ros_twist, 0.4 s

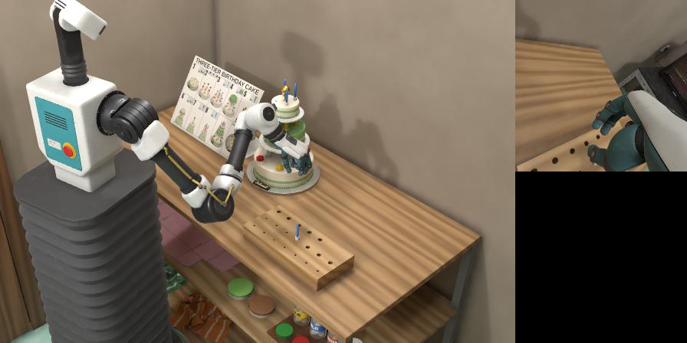R 413 -457 248, 1 -1 -100, 39 -92 1, 21, tips 15 29 124, 24 65 125, 7 65 125, -10 40 66, -22 39 59. Base. Camera -1126 -1283 1443, 70 44 -57, 53 -85 0

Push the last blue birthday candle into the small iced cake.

twist: {linear: {x: -0.138, y: -0.101, z: -0.139}, angular: {x: 0.02, y: 0.02, z: -0.25}}
gripper: {position: 0.021}
thumb: {thumb_x: 0.000, thumb_y: 0.000, thumb_z: 0.000}
index: {index_x: 0.000, index_y: 0.000, index_z: 0.000}
middle: {middle_x: 0.000, middle_y: 0.000, middle_z: 0.000}
ring: {ring_x: 0.000, ring_y: 0.000, ring_z: 0.000}
little: {little_x: 0.000, little_y: 0.000, little_z: 0.000}
cmd_vel: {linear: {x: 0.000, y: 0.000}, angular: {z: 0.000}}
